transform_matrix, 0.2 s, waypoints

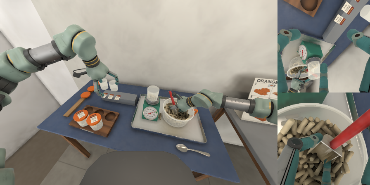R 552 -240 864, 49 35 -80, 56 -83 -2, 89, tips 0 -11 147, 68 41 144, -53 42 145. L 520 177 1069, 27 -8 -96, 67 74 13, 96, tips 0 56 146, 48 -28 147, -49 -28 146. Base. Head 0 40. Camera 111 0 1368, 76 0 -65, 0 -100 0
right matrix: 0.667 0.562 0.489 0.552 0.438 -0.827 0.352 -0.240 0.603 -0.021 -0.798 0.864; gripper: 0.089; thumb: 0.000 -0.011 0.147; index: 0.068 0.041 0.144; middle: -0.053 0.042 0.145
left matrix: -0.697 0.665 0.267 0.520 0.673 0.736 -0.077 0.177 -0.248 0.126 -0.961 1.069; gripper: 0.096; thumb: 0.000 0.056 0.146; index: 0.048 -0.028 0.147; middle: -0.049 -0.028 0.146
base: 0.000 0.000 0.000
head: 0.000 0.699

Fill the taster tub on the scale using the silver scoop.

right matrix: 0.735 0.559 0.385 0.519 0.466 -0.828 0.312 -0.253 0.493 -0.050 -0.869 0.867; gripper: 0.075; thumb: 0.000 0.012 0.133; index: 0.066 0.031 0.146; middle: -0.048 0.021 0.147
left matrix: -0.697 0.665 0.268 0.520 0.675 0.735 -0.067 0.176 -0.242 0.134 -0.961 1.070; index: 0.049 -0.028 0.147
head: 0.001 0.699
